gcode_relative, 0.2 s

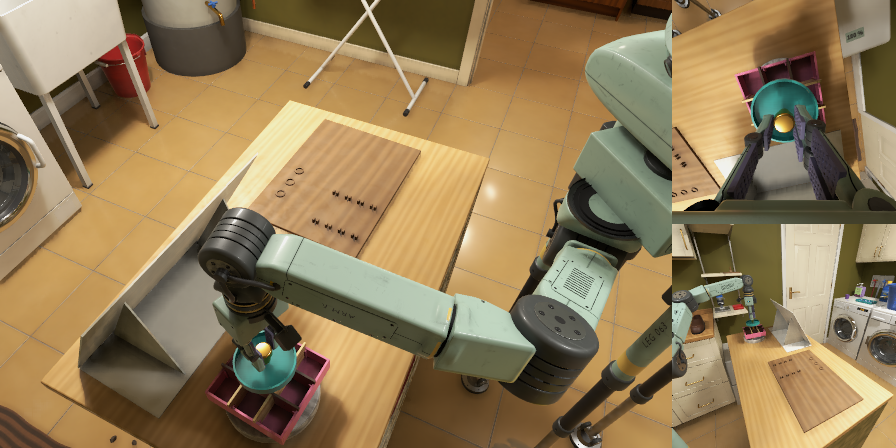R 797 12 180, 0 0 -100, 88 47 0, 25. Base. Camera 792 363 861, -19 -62 -76, -96 29 0

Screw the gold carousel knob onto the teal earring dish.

G91 G1 X0.3 Y0.2 Z-4.4 A0.0 B0.0 C0.0 S14.0
